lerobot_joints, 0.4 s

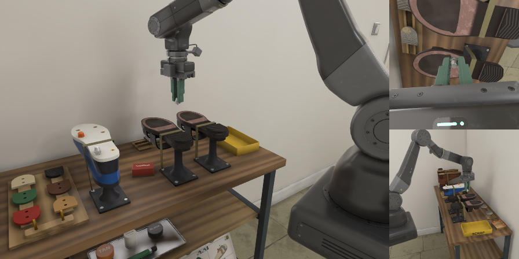R joints -8 43 71 0 67 -84, 631 17 224, 0 0 -100, -100 -5 0, 14. Torso joints 466. Base. Camera 7 589 452, 64 -67 -37, -72 -69 1
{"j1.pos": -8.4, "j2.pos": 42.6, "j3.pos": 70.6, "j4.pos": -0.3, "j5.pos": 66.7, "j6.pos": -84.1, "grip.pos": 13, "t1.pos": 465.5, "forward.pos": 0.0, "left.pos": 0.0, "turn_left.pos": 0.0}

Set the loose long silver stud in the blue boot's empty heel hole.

{"j1.pos": -18.5, "j2.pos": 41.0, "j3.pos": 73.4, "j4.pos": 0.0, "j5.pos": 65.5, "j6.pos": -89.1, "grip.pos": 8, "t1.pos": 465.6, "forward.pos": -0.1, "left.pos": -0.1, "turn_left.pos": 0.0}
